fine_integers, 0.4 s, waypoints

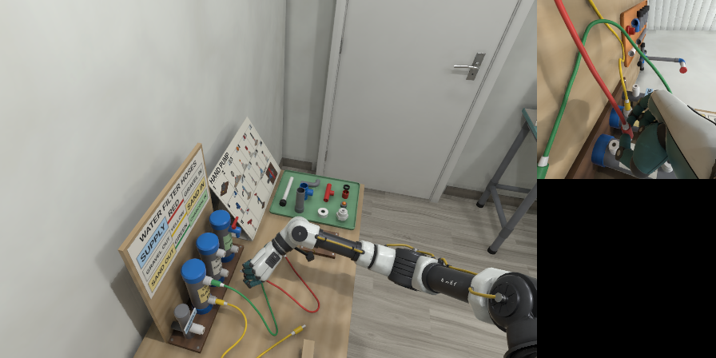R 577 -399 90, 76 -7 -64, 10 100 0, 3, tips 18 34 106, 18 59 108, 7 45 62, -10 43 56, -22 42 51. Base. Camera 402 152 1001, 13 -73 -67, -98 -17 -1
57711,-39921,8985,1102,22632,-478,338,1776,3385,10568,1818,5939,10813,658,4507,6234,-1003,4323,5567,-2186,4169,5099,0,0,0

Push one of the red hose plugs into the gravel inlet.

59658,-40267,6596,1120,23472,-501,0,1778,3833,10344,1953,5247,10420,661,4510,6226,-1015,4352,5546,-2121,4090,5172,0,-6,-1
